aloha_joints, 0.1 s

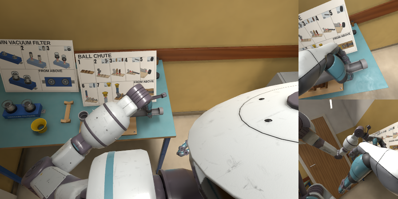R joints -26 35 -2 131 115 -66 -27, 187 -75 1005, -52 79 -32, 70 61 38, 119, tips 21 -14 152, 30 130 154, 6 130 154. L joints 32 36 -47 123 26 -89 70, 514 63 913, -17 -24 -96, -97 -14 21, 32, tips 22 -28 153, 30 -82 154, 6 -81 154. Torso joints 570. Base. Camera -41 171 1803, 57 -11 -81, -12 -99 5
[0.551, 0.631, -0.813, 2.149, 0.460, -1.555, 1.216, 0.27, 0.022, -0.028, 0.153, 0.030, -0.082, 0.154, 0.006, -0.081, 0.154, -0.459, 0.615, -0.043, 2.292, 2.003, -1.148, -0.469, 1.00, 0.021, -0.014, 0.152, 0.030, 0.130, 0.154, 0.006, 0.130, 0.154, 0.570, 0.000, 0.000, 0.000]

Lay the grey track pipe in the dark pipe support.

[0.517, 0.637, -0.828, 2.100, 0.503, -1.434, 1.131, 0.15, 0.023, -0.051, 0.148, 0.030, -0.069, 0.151, 0.007, -0.072, 0.151, -0.460, 0.614, -0.043, 2.293, 2.002, -1.147, -0.468, 1.00, 0.021, -0.014, 0.152, 0.030, 0.130, 0.154, 0.006, 0.130, 0.155, 0.570, 0.000, 0.000, 0.000]
